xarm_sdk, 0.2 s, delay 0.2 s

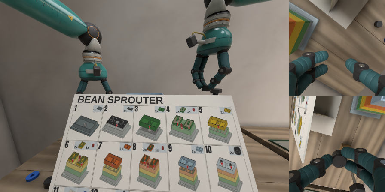R 509 -176 290, 2 1 -100, 95 32 2, 14, tips 0 -14 145, 12 15 146, -12 19 147. L 544 202 213, 0 0 -100, -55 83 0, 26, tips 0 22 145, 12 -21 146, -12 -21 146. Base. Camera 200 4 313, 98 5 -20, 5 -100 0
right.set_servo_cartesian([509.0, -175.8, 289.8, 178.7, 0.1, 108.9])
right.set_gripper_position(94)
right.move_thumb(0.0, -14.4, 145.2)
right.move_index(11.5, 14.5, 146.0)
right.move_middle(-11.5, 18.7, 146.5)
left.set_servo_cartesian([544.4, 201.6, 213.0, 179.9, -0.1, -146.3])
left.set_gripper_position(173)
left.move_thumb(0.0, 21.7, 145.3)
left.move_index(11.5, -20.8, 146.3)
left.move_middle(-11.5, -21.4, 146.3)
base.move(0.0, 0.0, 0.0)

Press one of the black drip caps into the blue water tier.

right.set_servo_cartesian([509.0, -175.8, 289.6, 178.7, 0.2, 108.8])
right.set_gripper_position(0)
right.move_thumb(0.0, -5.1, 141.7)
right.move_index(11.5, 7.8, 143.9)
right.move_middle(-11.5, 9.3, 143.5)
left.set_servo_cartesian([544.5, 201.4, 212.8, 179.8, -0.2, -146.3])
left.set_gripper_position(176)
left.move_thumb(0.0, 21.3, 145.5)
left.move_index(11.5, -20.7, 146.2)
left.move_middle(-11.5, -21.2, 146.3)
base.move(7.6, 3.3, 1.2)
